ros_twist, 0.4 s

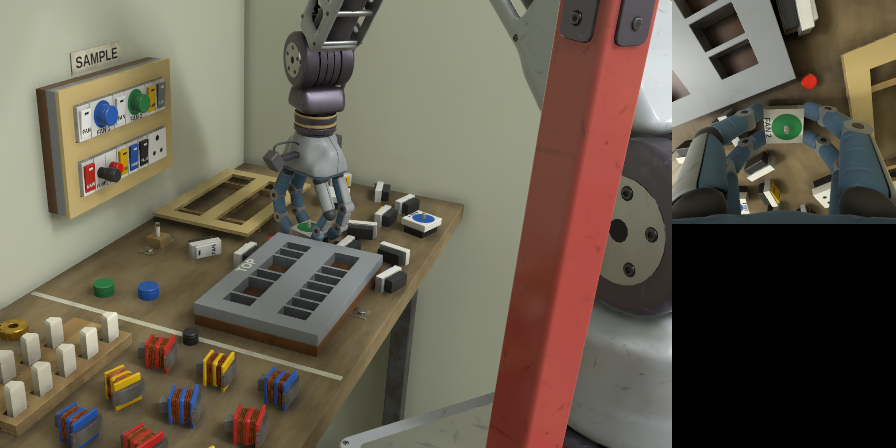R 885 -2 805, 1 0 -100, 94 35 1, 39, tips 18 -28 147, 18 28 147, -18 28 146, -18 -28 147. Base. Camera -35 469 1265, 80 -45 -40, -47 -88 5

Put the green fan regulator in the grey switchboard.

twist: {linear: {x: 0.000, y: 0.000, z: 0.045}, angular: {x: 0.00, y: 0.00, z: 0.00}}
gripper: {position: 0.023}
thumb: {thumb_x: 0.000, thumb_y: 0.005, thumb_z: -0.005}
index: {index_x: 0.000, index_y: -0.009, index_z: -0.007}
middle: {middle_x: 0.000, middle_y: -0.010, middle_z: -0.008}
ring: {ring_x: 0.000, ring_y: 0.009, ring_z: -0.008}
cmd_vel: {linear: {x: 0.000, y: 0.000}, angular: {z: 0.000}}
